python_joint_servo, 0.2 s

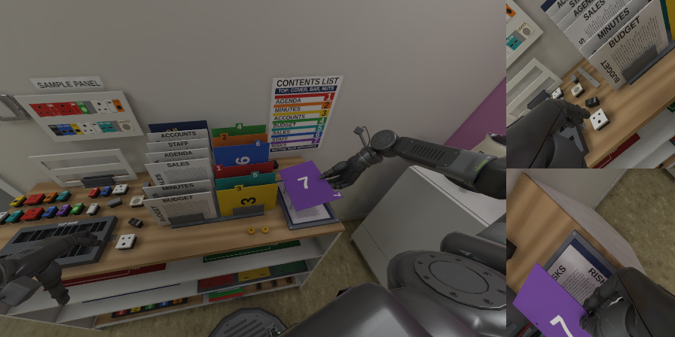R joints 59 94 -74 90 127 -65 82, 374 -461 127, 25 90 -35, 8 -38 -92, 0, tips 16 41 124, 22 53 126, 5 51 125, -13 47 121, -27 49 109. L joints 72 84 -75 137 63 -58 40, 359 267 144, 0 0 -100, -94 34 0, 96, tips 15 12 123, 21 -106 124, 4 -106 125, -13 -107 122, -28 -104 102. Torso joints 331. Base. Camera 75 -36 579, 67 -31 -67, -41 -91 1
right.servo_j([1.033, 1.646, -1.289, 1.569, 2.216, -1.127, 1.437])
right.gripper.move(0.000)
right.move_thumb(0.016, 0.041, 0.124)
right.move_index(0.022, 0.053, 0.126)
right.move_middle(0.005, 0.051, 0.125)
right.move_ring(-0.013, 0.047, 0.121)
right.move_little(-0.027, 0.049, 0.109)
left.servo_j([1.250, 1.463, -1.313, 2.389, 1.095, -1.015, 0.692])
left.gripper.move(0.096)
left.move_thumb(0.015, 0.012, 0.123)
left.move_index(0.021, -0.106, 0.124)
left.move_middle(0.004, -0.106, 0.125)
left.move_ring(-0.013, -0.107, 0.122)
left.move_little(-0.028, -0.104, 0.102)
torso.move(0.331)
base.move(0.000, 0.000, 0.000)

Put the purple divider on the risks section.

right.servo_j([1.023, 1.642, -1.296, 1.574, 2.208, -1.105, 1.440])
right.move_thumb(0.018, 0.077, 0.104)
right.move_index(0.018, 0.027, 0.113)
right.move_middle(0.005, 0.045, 0.122)
right.move_ring(-0.011, 0.042, 0.119)
